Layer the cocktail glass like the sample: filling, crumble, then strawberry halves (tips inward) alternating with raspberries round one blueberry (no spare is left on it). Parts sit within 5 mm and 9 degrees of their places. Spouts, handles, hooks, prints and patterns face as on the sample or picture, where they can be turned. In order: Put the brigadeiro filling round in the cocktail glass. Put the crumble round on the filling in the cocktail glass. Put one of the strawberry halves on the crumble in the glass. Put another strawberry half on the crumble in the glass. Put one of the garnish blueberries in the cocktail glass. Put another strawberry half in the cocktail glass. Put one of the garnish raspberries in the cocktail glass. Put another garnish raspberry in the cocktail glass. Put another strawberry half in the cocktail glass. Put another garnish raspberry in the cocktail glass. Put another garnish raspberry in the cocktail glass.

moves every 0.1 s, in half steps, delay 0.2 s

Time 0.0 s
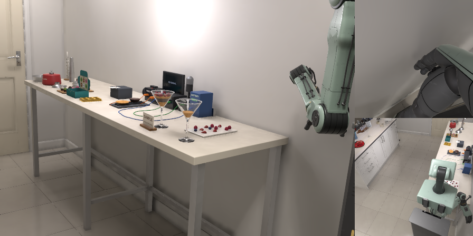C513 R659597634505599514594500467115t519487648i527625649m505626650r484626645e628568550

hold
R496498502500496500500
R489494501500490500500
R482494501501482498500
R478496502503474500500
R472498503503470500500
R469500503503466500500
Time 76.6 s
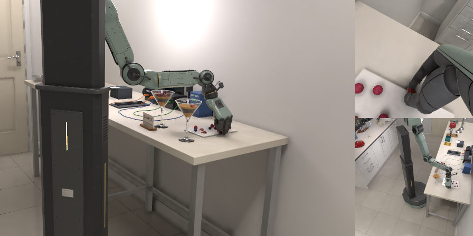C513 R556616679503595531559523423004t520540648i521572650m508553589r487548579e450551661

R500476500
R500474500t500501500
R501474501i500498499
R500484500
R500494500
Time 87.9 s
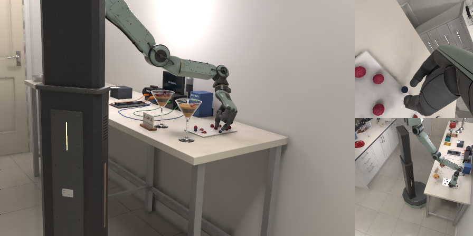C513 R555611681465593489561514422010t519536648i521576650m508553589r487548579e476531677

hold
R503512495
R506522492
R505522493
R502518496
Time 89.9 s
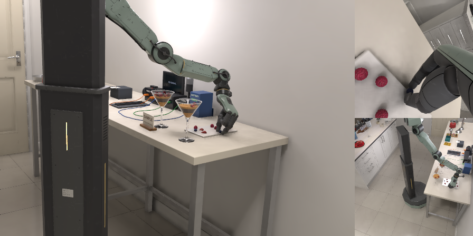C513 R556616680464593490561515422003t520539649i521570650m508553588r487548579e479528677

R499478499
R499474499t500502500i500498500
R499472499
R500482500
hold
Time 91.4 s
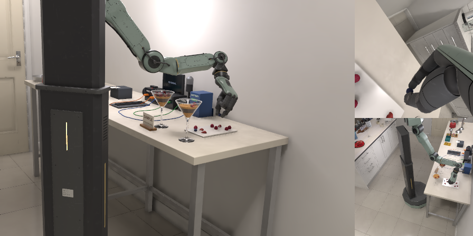C513 R553593675467593486566513426002t520540649i522570650m508553588r487548578e470538673

R460438458496478498500
R454440458496474498500
R449442457497472497500
R440446457497472497500
R430454458496472498500
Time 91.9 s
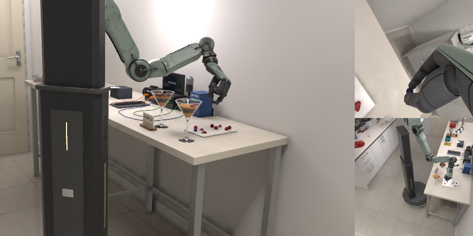C513 R543576664474594477581508442002t520540649i522570650m508553588r487548578e456548666

R422466460496472498500
R416478465497474497500
R420492470497480497500
R431504476497486500500
R454520485499490501500
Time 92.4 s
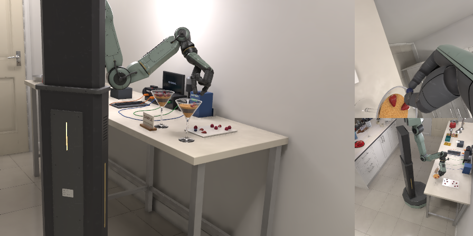C513 R523566653485594470593503464002t520540649i522570650m508553588r487548578e435556658

R476528492
R490520498500498500500
hold
R500500500
hold
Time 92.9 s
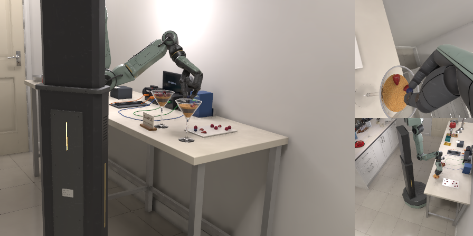C513 R514571650488594468595502470002t520540649i522570650m508553588r487548578e420559653

R500504500
R500516500
R500526500
R500526500
R500520500t500501500
R500510500i500499500
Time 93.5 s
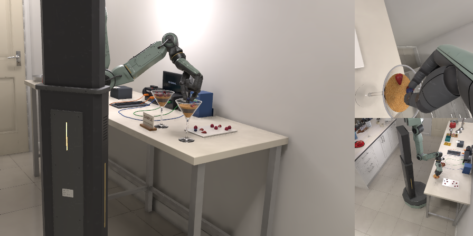C513 R514574650487594468595503470002t520540649i522570650m508553588r487548578e419559653

Rt500499500i500501500
hold
R500500500t500499500i500501500
Rt500499500i500502500
Rt500498500i499503500
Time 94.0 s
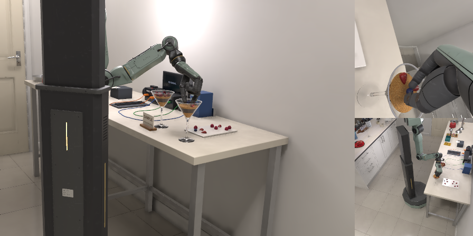C513 R514576650487594468595503470004t520539649i522571651m508553588r487548578e417559652

Rt500499500i499503500m500500501r500500501
hold
Rm500500502r500500502
Rr500500501
hold
hold
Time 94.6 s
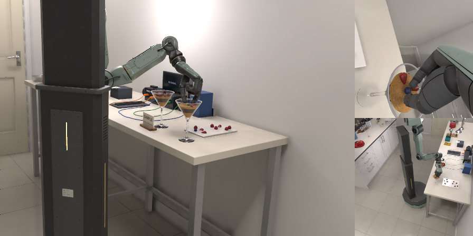C513 R514576650487594468595503470007t519538649i521574651m508553589r487548580e417559652

R500488500
R501472501i500501500
R505458509t500498500i500502500
R513452521
R531470544500502500500
R550496571501504499500
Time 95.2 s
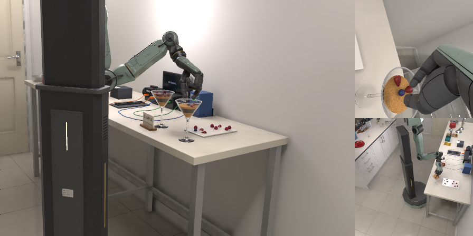C513 R515570652488594468595502470009t519537649i521576651m508553590r487548580e421559653

R559516584
R559526584501500499500
R558534580500496497500
R558540577502492496500
R557548573502488496500
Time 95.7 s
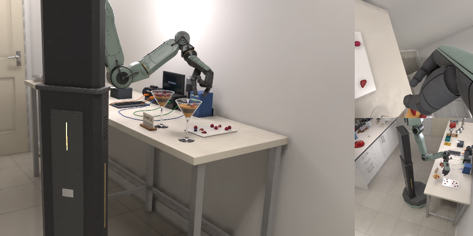C513 R529571672488594469595502469010t519536649i521576651m508553590r487548580e436556662

R557554570500486497500
R556560568500482497500
R553564568500480497500
R550568565500482497500
R549568564500482497500
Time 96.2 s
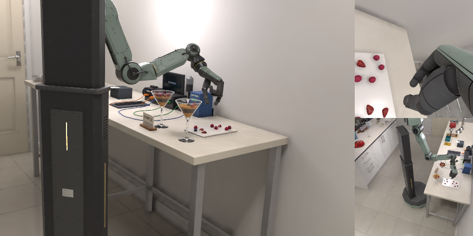C513 R545585691493594466598500481010t519536649i521576651m508553590r487548580e445552670

R545566559502482496500
R537564553502484496500
R523560535503488497500
R513550518503492497500
R504528504
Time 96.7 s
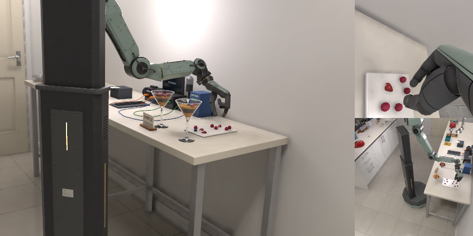C513 R557603708499593464600499496010t519536649i521576651m508553590r487548580e454546678

hold
hold
hold
R500502500
R500510503
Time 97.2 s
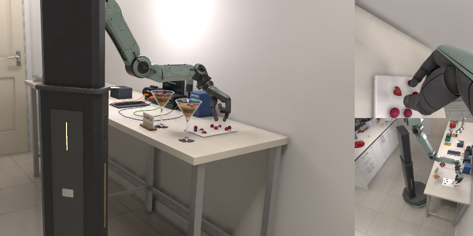C513 R558608709501594466600498498010t519536649i521576651m508553590r487548580e455545679

R501522510
R501528510500498500500
R501528507
R500520503
hold
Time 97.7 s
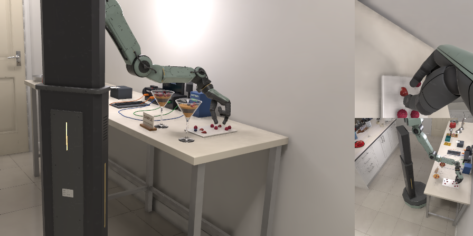C513 R558613710501594466600498499010t519536649i521576651m508553590r487548580e456544680

hold
Rt500503500i500497500
Rt500506500i500493500
Rt500506500i501493500
Rt500505500i501493500
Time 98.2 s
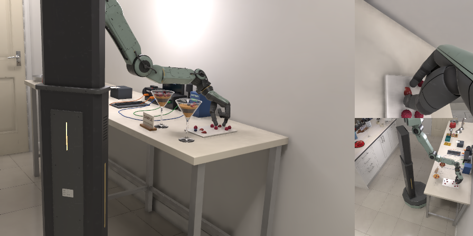C513 R558615711501594466600498499008t519537649i521575651m508553590r487548580e456544680

Rt500505500i501493500
Rt500501499i500497499m499500499
R500502500i500498498r500500499
R500504500500496500500m500499498
R503502500500492500500t501501500r500500498
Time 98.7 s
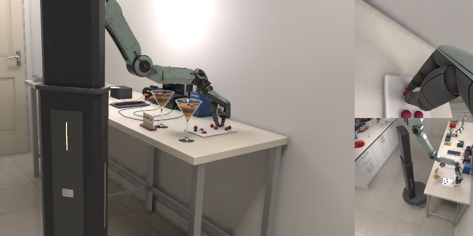C513 R558615711501594466600498499000t519542649i522566651m508553589r487548580e456544680

R504500499500490500500
R504500499500488500500m500500499
R503502500500488500500
R504502502500488500500
R504500502500486500500
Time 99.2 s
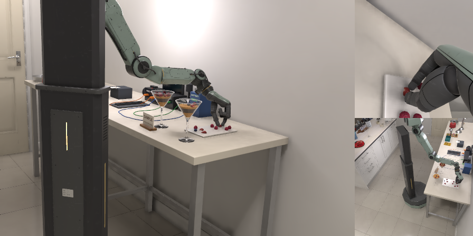C513 R559615711504594466600498508000t519542649i522567650m508552587r487548577e455545679

R504500502500486500500
R504502499500488500500
R504500499500488500500
R504500502500488500500
R504502502500488500500
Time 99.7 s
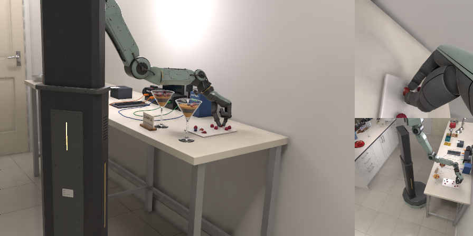C513 R560615711508594466598498520000t519542649i522567650m508552587r487548577e454546676

R504502502501488499500
R503500500501488499500
R503500500500486500500
R504502502500486500500
R504500502500488500500
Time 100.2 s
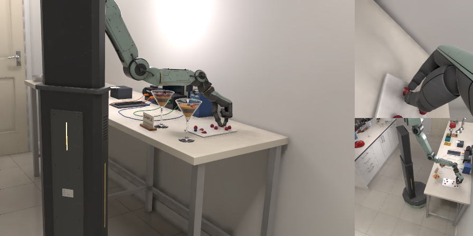C513 R562615711513594468595498531000t519542649i522567650m508552587r487548577e453547674

R504500502501488501500
R506502500500488500500
R504500502500488500500
R503500503500488500500
R504500502500488500500
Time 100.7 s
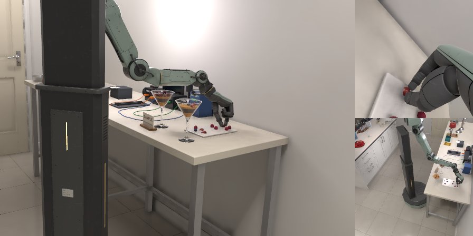C513 R563615712516594469590498543000t519542649i522567650m508552587r487548577e453548673

R504502502500486500500
R504502502500486500500
R503500500500488500500
R503500503501488499500
R503500503503488500500
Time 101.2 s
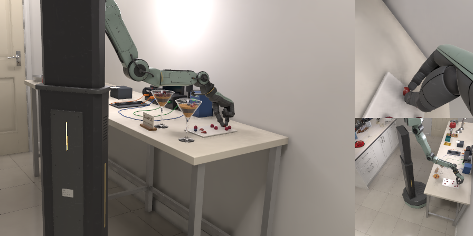C513 R564615712520594471584499554000t519542649i522567650m508552587r487548577e453548671

R504500502501488501500
R505500503500490500500
R504502504500492500500
hold
R500500500500498500500t500499500
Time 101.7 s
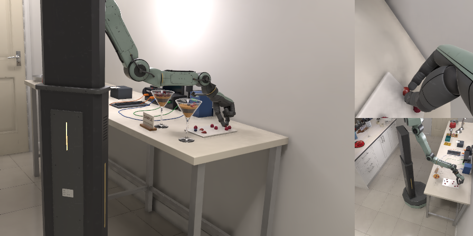C513 R565615713523594474578498562000t519542649i522567650m508552587r487548577e454548670

R500500500i500501500
Rt500498500i500502500
hold
Rt500497500i499504500
Rt500495500i499507500m500500501r500500501
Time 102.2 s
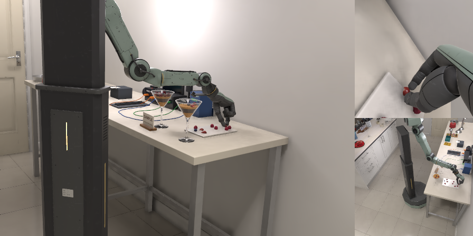C513 R566615714523594475577498564001t519540649i522568650m508552587r487548577e454548670

Rt500496500i499507500
Rm500500502r500500502
R500498500
R500490500497504503500
R500484500495510507500
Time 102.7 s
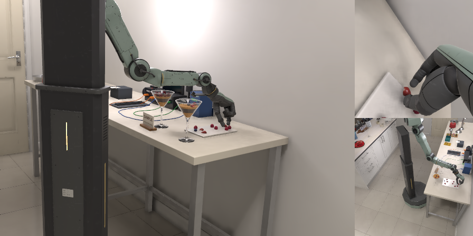C513 R566615714523594475577498564010t519536649i521576650m508552589r487548579e454548670

R501484501492516509500
R501492501491518514500
R501496501491518514500
R501498501492518512500
R501498501492518512500
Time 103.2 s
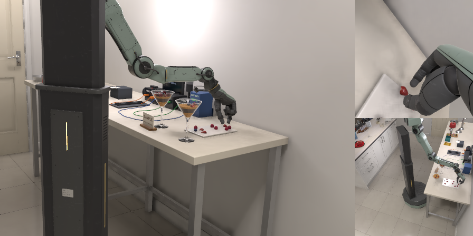C513 R565612713512594467584509553010t519536649i521576650m508552589r487548579e458545674

R501496499494518514500
R501498499495516512500
R501498499495514510500
hold
R500498500499502501500
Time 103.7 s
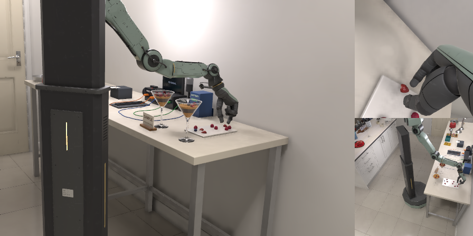C513 R565612713494592461590522538010t519536649i521576650m508552589r487548579e467537680

hold
hold
R501504504500494500500
R502508506500488500500
R504510504500484500500
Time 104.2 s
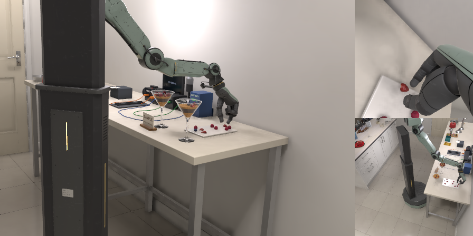C513 R565611713492591460590523536010t519536649i521576650m508552589r487548579e469535681

R504512504500482500500
R503516503500486500500
R500520503500492500500
hold
R500504500
